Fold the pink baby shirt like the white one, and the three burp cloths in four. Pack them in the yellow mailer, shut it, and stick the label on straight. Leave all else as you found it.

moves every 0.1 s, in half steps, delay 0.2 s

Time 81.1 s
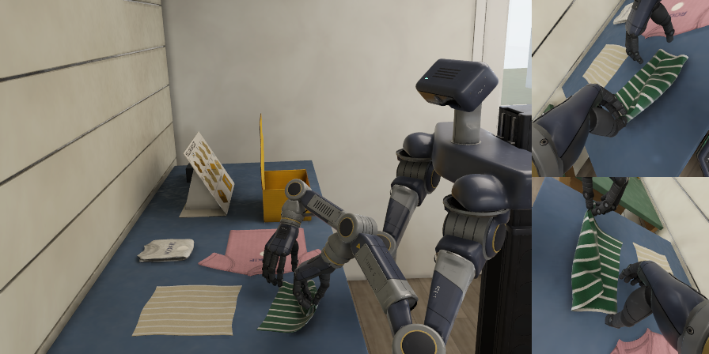C516 R510670577500600500449500414077t514501624i521593626m504593626r487594621l472595607e569643550 L524662528500600500590500455000t515458623i521443625m504444625r487448621l473446609e565646449

R498508488500482500500
R498508488500482500500e492496503
R496506489498482501500e491494503
R496506489498482501500e490490501
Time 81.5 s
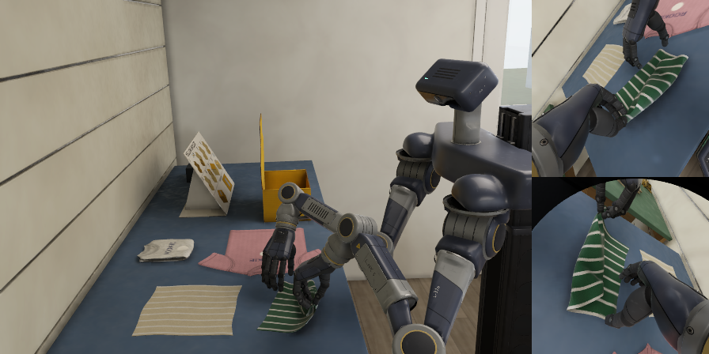C516 R509672574500600500463500407077t514501624i521593626m504593626r487594621l472595607e567644552 L524662528500600500590500455000t515458623i521443625m504444625r487448621l473446609e565646449

R497508491498484501500e493490498
R498514494
R500518500
R503518501
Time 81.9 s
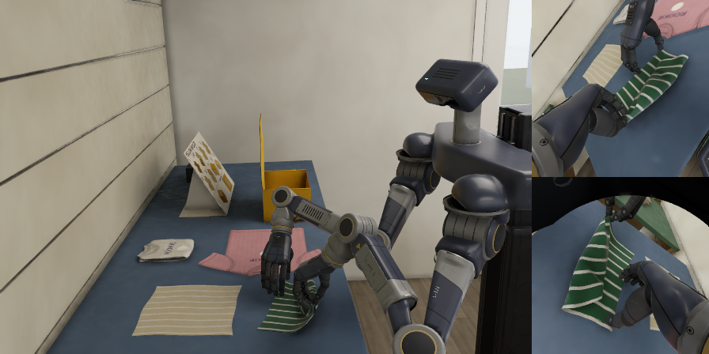C516 R507674572500600499473499404077t514501624i521593626m504593626r487594621l472595607e566643552 L524662528500600500590500455000t515458623i521443625m504444625r487448621l473446609e565646449

R503516501
R503512501
R503508501
Rt501500500
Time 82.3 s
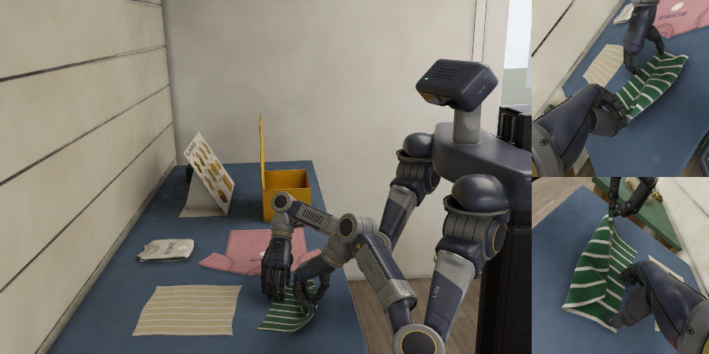C516 R507678572500600499473498404077t514500624i521593626m504593625r487594621l472595607e567644552 L524662528500600500590500455000t515458623i521443625m504444625r487448621l473446609e565646449

Rm500501500
Rt501502500m500499500r500496500l500496501
Rt501508501i500497500m500498500r500494500l500495502
Rt501513501i500495500m500497500
Rt501516501i500493501m500496500r500497500l500497501
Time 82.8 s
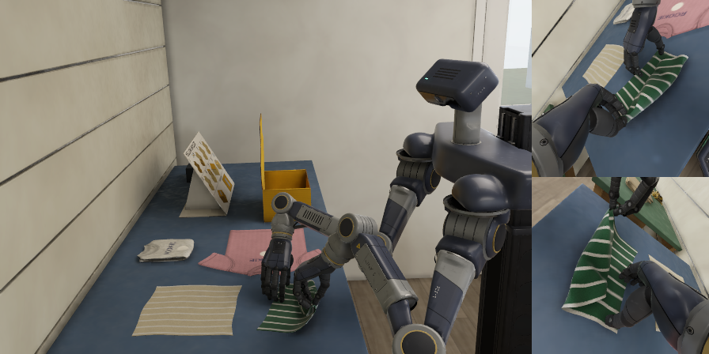C516 R507678571499600499473499404077t514501624i521592626m504593625r487591621l472592608e567644552 L524662528500600500590500455000t515458623i521443625m504444625r487448621l473446609e565646449

Ri500495500m500496500r500498500
Rt501512500i500495500m500496500r500497500l500497500
Rt501509499m500496500r500496500l500497500
Rt501506499i500498500m500496500r500495500l500495500
